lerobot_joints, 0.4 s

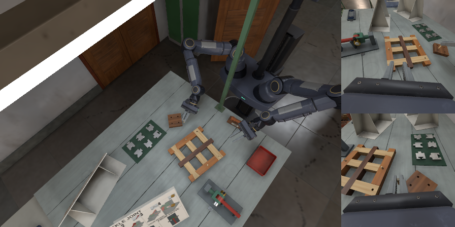R joints 27 67 55 100 48 -44 76, 635 -62 110, 74 24 -63, 31 -95 0, 7. L joints 63 28 56 128 21 -18 111, 506 247 181, 79 -21 -57, -26 -97 0, 24. Torso joints 574. Base. Camera 954 365 1251, -21 -41 -89, -80 60 -8
{"right_j1.pos": 27.4, "right_j2.pos": 66.9, "right_j3.pos": 54.9, "right_j4.pos": 100.2, "right_j5.pos": 47.7, "right_j6.pos": -44.1, "right_j7.pos": 75.8, "right_grip.pos": 6, "left_j1.pos": 62.9, "left_j2.pos": 28.2, "left_j3.pos": 56.3, "left_j4.pos": 128.2, "left_j5.pos": 20.8, "left_j6.pos": -17.8, "left_j7.pos": 111.0, "left_grip.pos": 21, "t1.pos": 574.1, "forward.pos": 0.0, "left.pos": 0.0, "turn_left.pos": 0.0}

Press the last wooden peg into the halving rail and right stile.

{"right_j1.pos": 22.8, "right_j2.pos": 67.1, "right_j3.pos": 53.1, "right_j4.pos": 101.2, "right_j5.pos": 51.7, "right_j6.pos": -34.5, "right_j7.pos": 66.3, "right_grip.pos": 0, "left_j1.pos": 62.9, "left_j2.pos": 28.2, "left_j3.pos": 56.3, "left_j4.pos": 128.2, "left_j5.pos": 20.8, "left_j6.pos": -17.8, "left_j7.pos": 111.0, "left_grip.pos": 21, "t1.pos": 574.1, "forward.pos": 0.0, "left.pos": 0.0, "turn_left.pos": 0.0}
